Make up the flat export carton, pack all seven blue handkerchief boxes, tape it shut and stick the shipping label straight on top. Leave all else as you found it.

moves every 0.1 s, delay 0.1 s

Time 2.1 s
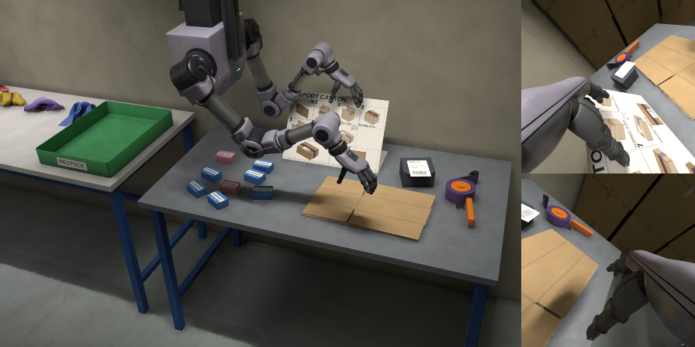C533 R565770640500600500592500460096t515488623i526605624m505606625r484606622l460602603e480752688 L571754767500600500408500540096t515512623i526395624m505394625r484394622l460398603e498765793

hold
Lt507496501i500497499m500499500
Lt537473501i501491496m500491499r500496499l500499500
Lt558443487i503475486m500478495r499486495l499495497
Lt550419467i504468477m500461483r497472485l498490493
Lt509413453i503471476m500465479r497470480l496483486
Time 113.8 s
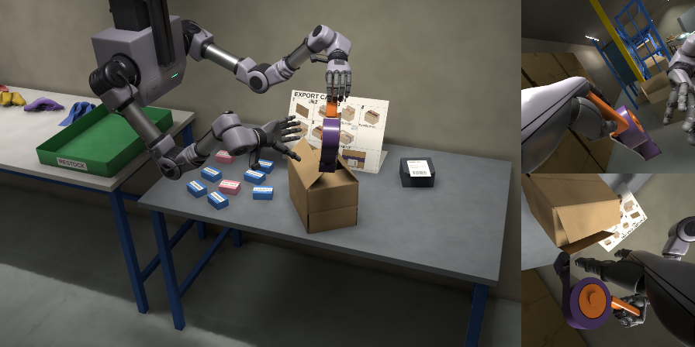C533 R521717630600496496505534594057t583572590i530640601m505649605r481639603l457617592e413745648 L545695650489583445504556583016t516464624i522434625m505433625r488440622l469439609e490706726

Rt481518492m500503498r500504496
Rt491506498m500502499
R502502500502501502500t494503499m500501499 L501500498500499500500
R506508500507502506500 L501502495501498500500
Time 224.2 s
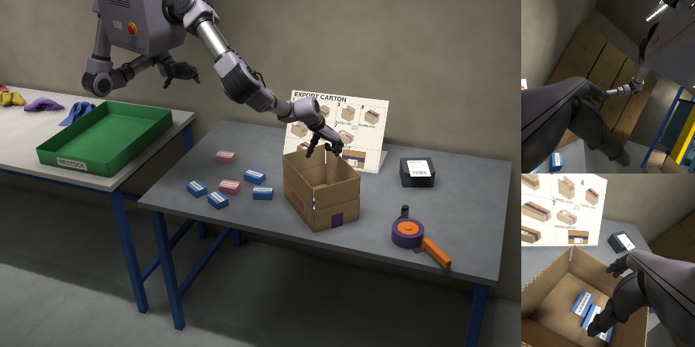C533 R540761680481598501591517538096t515491624i526602625m505602625r489540566l473538560e478665622 L409710744496518402410542512096t515512623i526396625m505393625r484393621l460398603e332706739

hold
R496498504498496499500
R490496510497491498500
R482494521495484497500
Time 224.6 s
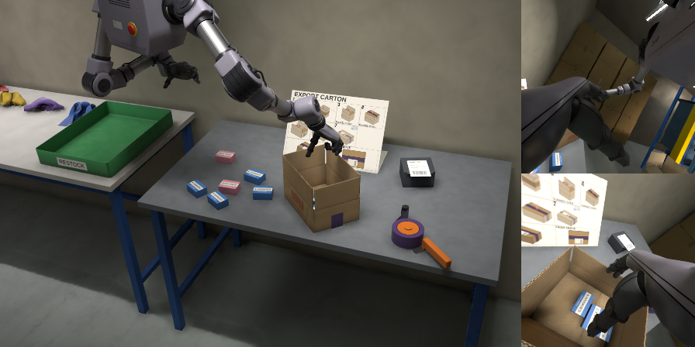C533 R539761681482598499590517541096t515491624i526602625m505602625r489540566l473538560e477664622 L409709744496518402410542512096t515512623i526396625m505393625r484393621l460398603e332706739

R477492531493478496500
R474494542493475495500
R474498548494474496500
R475503551496474497500
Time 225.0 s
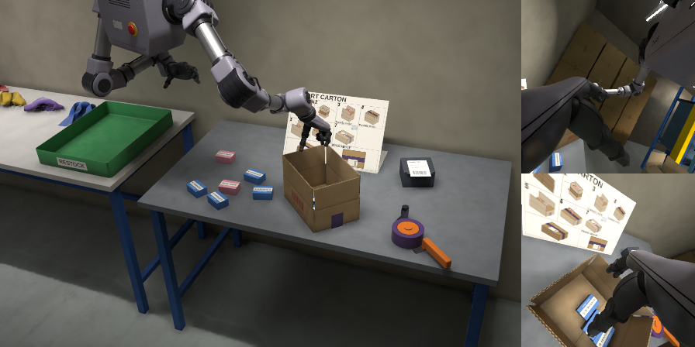C533 R532758691489599488577517562096t515491624i526602625m505602625r489540566l473538560e472672624 L409709744495518402410542512096t515512623i526396625m505393625r484393621l460398603e332706739

R477506549496475498500
R477509542495475500500
R475511535493474502500
R473511521490472504500
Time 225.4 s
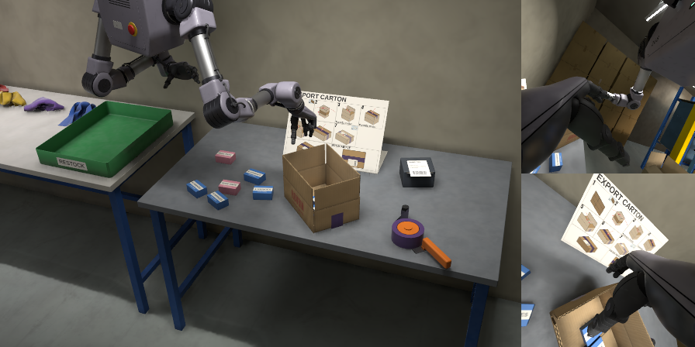C533 R521760710498598479551519584096t515491624i526602625m505602625r489540566l473538560e458696640 L409709744495518402410542512096t515512623i526396625m505393625r484393621l460398603e333706739

R471512511488472507500
R470513506489472509500
R469515506491471510500
R467519508494470510500
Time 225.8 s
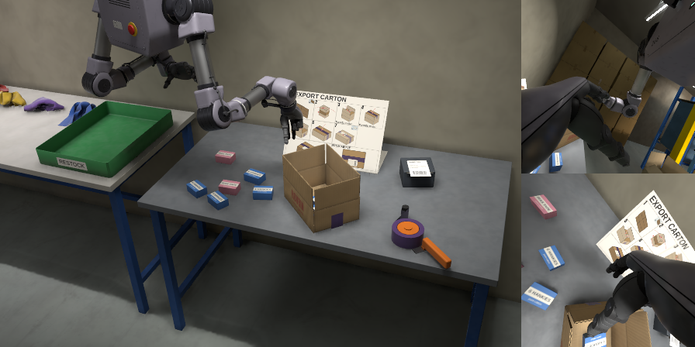C533 R508766716501593463509536593096t515491624i526602625m505602625r489540566l473538560e449708658 L409709744495518402410542512096t515512623i526396625m505393625r484393621l460398603e332706739

R466524511495470511500
R466530514498471512500
R467535516500471512500
R466538517502471513500
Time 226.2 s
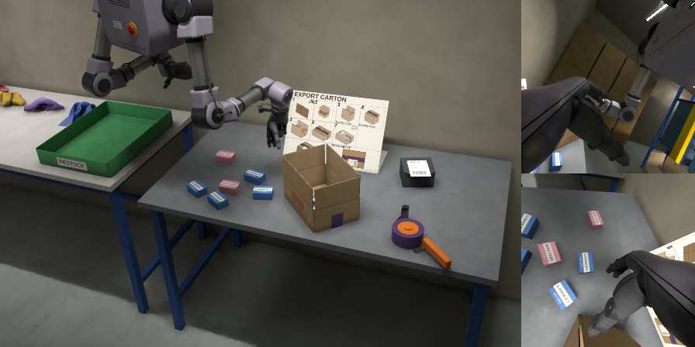C533 R496775720504591459470540587096t515491624i526602625m505602625r489540566l473538560e443712669 L409709744495518402410542512096t515512623i526396625m505393625r484393621l460398603e332706739

R466538519504471512500
R468537519505473512500
R471534519506475511500
R478525515505481509500
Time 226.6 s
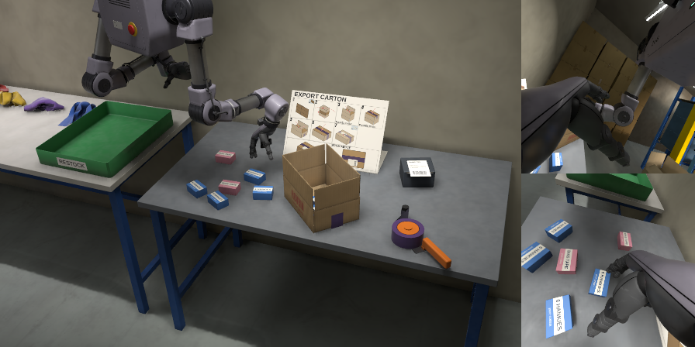C533 R482790727503593465432528568096t515491624i526602625m505602625r489540566l473538560e439714685 L409709744495518402410542512096t515512623i526396625m505393625r484393621l460398603e332706739

R485516510504487506500
R492508504
R498503502501498501500
hold
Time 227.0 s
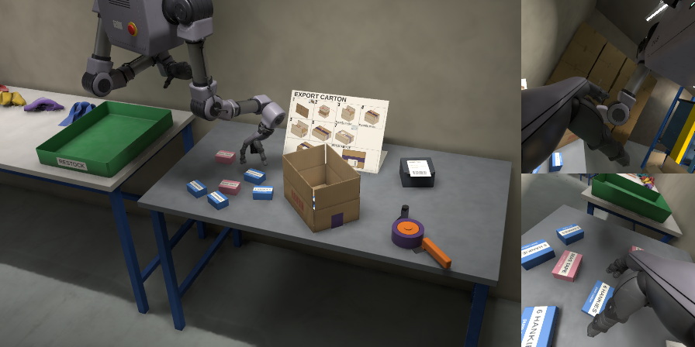C533 R475798732501595470417517553096t515491624i526602625m505602625r489540566l473538560e440714693 L409709744496518402410542512096t515512623i526396625m505393625r484393621l460398603e332706739

hold
R499510500
R499522500
R499531501
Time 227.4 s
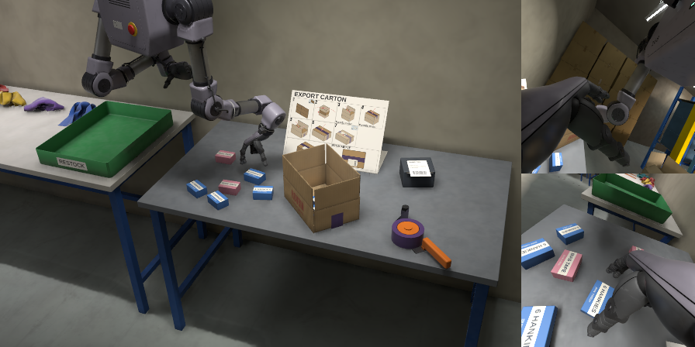C533 R475800732500595470417517553096t515491624i526602625m505602625r489540566l473538560e441714694 L409709744496518402410542512096t515512623i526396625m505393625r484393621l460398603e332706739

R500534501t500503500i500497500m500498500
R500527501t500506500i499494500m500494500
R500517500t500509500i499491500m500491500
R500508500t500510500i499491500m500490500
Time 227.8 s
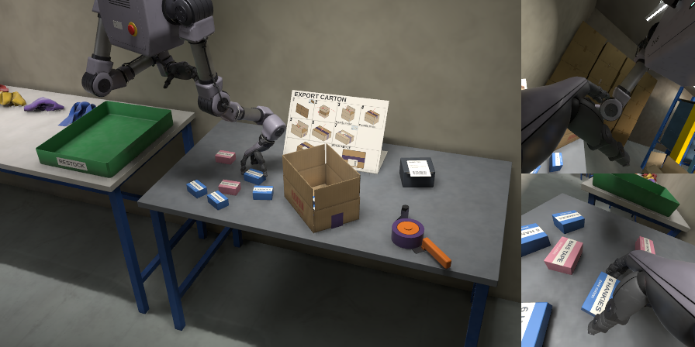C533 R475812732500595470417517553089t515494624i525598625m505600625r489540566l473538560e447714700 L409709744496518402410542512096t515512623i526396625m505393625r484393621l460398603e332706739

Rt500506500i500495500m500495500
Rt500502500i500499500m500495500
Rt500509500i500496500
Rt501525499i499488500m500490499r500500498l500500498
Rt502539495i499481500m500483498r500500497
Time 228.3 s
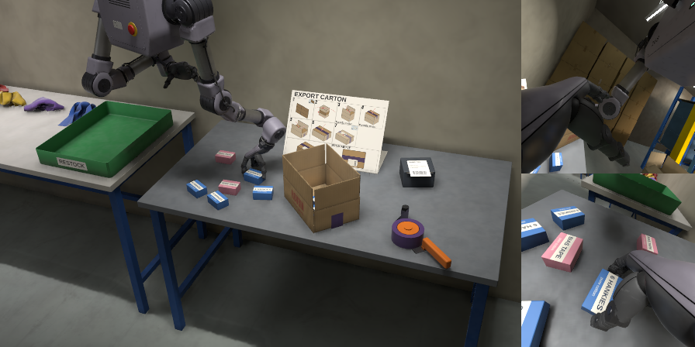C533 R475814732500596470417517553072t515503624i525591625m505591625r489540566l473538559e448713701 L409709744496518402410542512096t515512623i526396625m505393625r484393621l460398603e332706739

Rr500500497l500500497
Rt503532496m500483498r500500497
R500497500t503526498i499485500m500486499r500500497l500500498
R500491500t503521499i499488500m500488499r500500497l500500498
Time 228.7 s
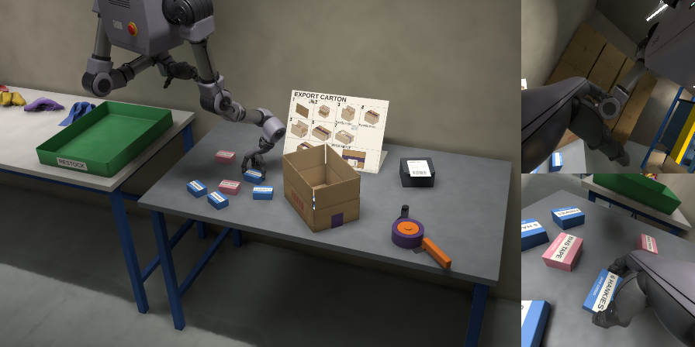C533 R475814732500595470417517553070t514506624i524591625m505591625r489540562l473538556e448713701 L409709744496518402410542512096t515512623i526396625m505393625r484393621l460398603e332706739

R500476500t502517499i499490500m500490499r500500497l500500498
R500462500t501514500i499491500m500492500r500501497l500500498
R499461500t501513500i499492500l500501498
R500468500i499491500r500501498l500501498
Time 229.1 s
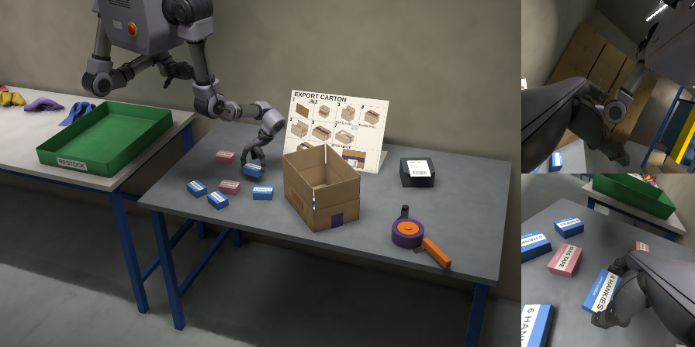C533 R475803732501596471417517553072t515504624i524591625m505591625r488541558l473538554e443714696 L409709744496518402410542512096t515512623i526396625m505393625r484393621l460398603e332706739

R500483500t501517500i499490500m500491499r500501499l500501498
R500493500t501520499i499489500m500490499r500501499
Rt502521499r500501499l500501499
Rr500501499
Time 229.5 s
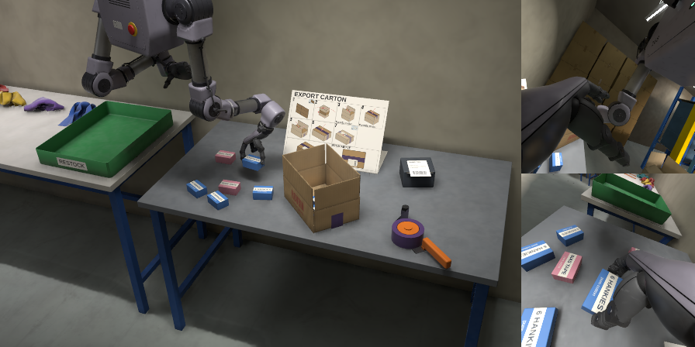C533 R475797732501595470417517553071t515504624i524590625m505590625r488542556l473539552e439714693 L409709744496518402410542512096t515512623i526396625m505393625r484393621l460398603e332706739

Rt502519499i499490500m500491499l500501499
hold
R500500501t501518499
Rt501517500i499491500m500492499
Rt501516500
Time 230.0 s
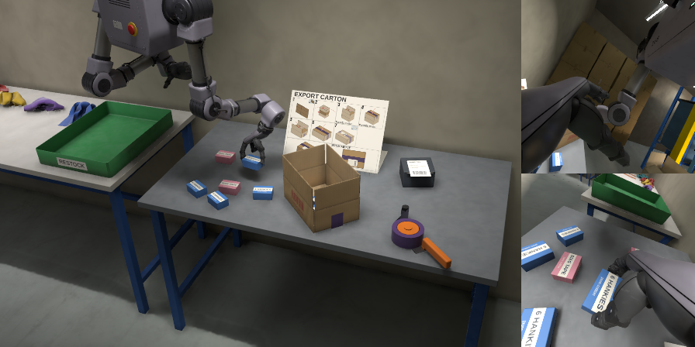C533 R475797732500595470417517553071t515504624i524590625m505590625r488543556l472540551e439714693 L409709744496518402410542512096t515512623i526396625m505393625r484393621l460398603e332706739

Rt501515500i499492500m500493499
Rt501515500
hold
R503497498499503499500
R510492495498507497500
R521484490495514494500
